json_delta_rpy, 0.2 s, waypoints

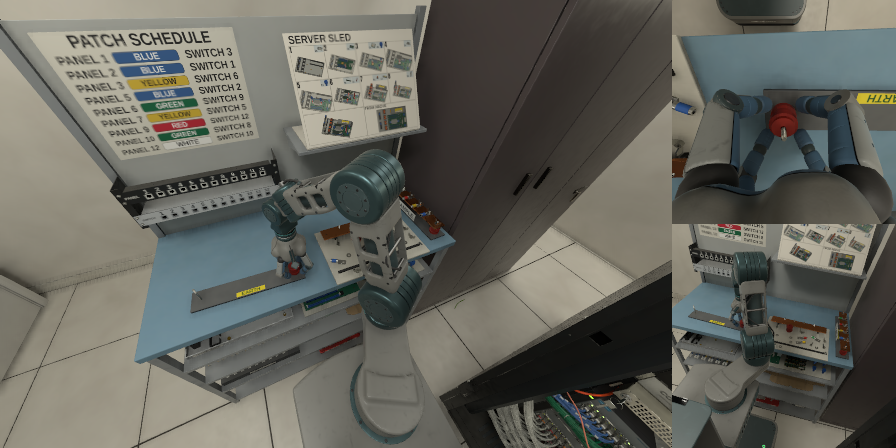R 480 113 38, 0 0 -100, 71 71 0, 50, tips 0 -34 158, 34 0 158, 0 34 157, -34 0 157. Base. Camera 16 134 675, 67 -25 -70, -35 -94 0

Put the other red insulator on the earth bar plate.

{"arm": {"position": {"x": 0.1, "y": 0.1, "z": 24.7}, "thumb": {"thumb_x": 0.0, "thumb_y": -0.6, "thumb_z": -0.6}, "index": {"index_x": 0.1, "index_y": 0.0, "index_z": -0.5}, "middle": {"middle_x": 0.0, "middle_y": 0.2, "middle_z": 0.1}, "ring": {"ring_x": -0.9, "ring_y": 0.0, "ring_z": 0.2}}, "base": {"forward": -0.1, "left": 0.0, "turn_left": 0.0}}
